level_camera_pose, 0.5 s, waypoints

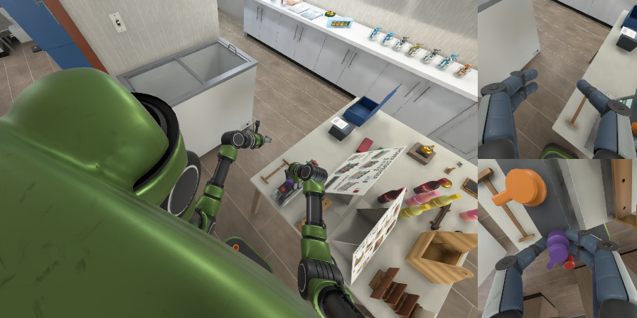R 263 839 357, -1 100 -2, 35 -1 -93, 24, tips 0 -21 145, 12 20 146, -12 20 146. L 102 702 558, 26 64 72, 94 0 -34, 61, tips 0 39 145, 12 -38 147, -12 -38 146. Base. Camera 1008, 0 86 51, 100 0 0
R566710339499600498535499407024t500500500i500500500m500500500 L525676390526564572594500466061t500500500i500500500m500500500 B500500500

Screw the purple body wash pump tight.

R566709339500600500510500401010t500502499i500498500m500498500 L526675389526564572594500466061 B500499500
